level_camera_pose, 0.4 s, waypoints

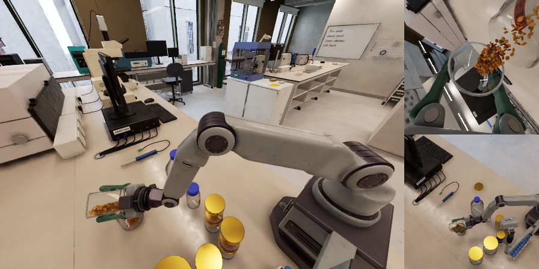R -298 410 221, -97 23 4, 12 61 -78, 69. Camera 1484, 0 57 82, 100 0 0
R426602305403523504512561422069

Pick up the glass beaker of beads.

R426602306402522505509557418055
